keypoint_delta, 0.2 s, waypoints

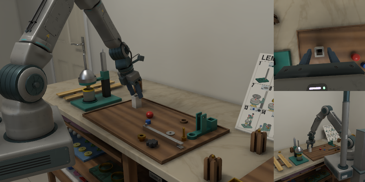R -27 415 1281, 27 94 20, 59 0 -80, 52. Camera 486, -2 30 95, 100 6 0

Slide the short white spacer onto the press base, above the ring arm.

R500513500500500500500500500
